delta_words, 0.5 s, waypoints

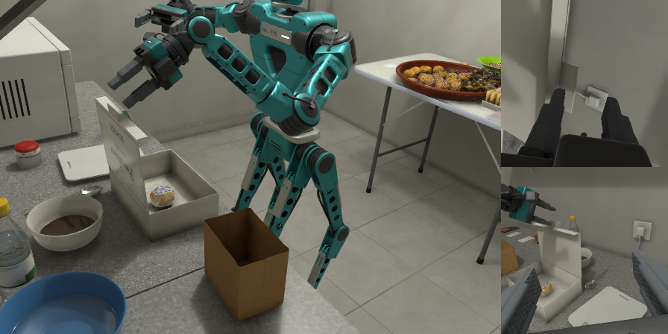R -256 311 1339, -27 7 -96, -96 -13 26, 94. L -247 348 901, -70 51 -50, -43 -86 -27, 41. Camera 647, 2 49 87, 100 -5 0

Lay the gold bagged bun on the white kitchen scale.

R right 0 L right 40 down 30 away 30 tipnear 8 cw 20 tipright 17 open 17
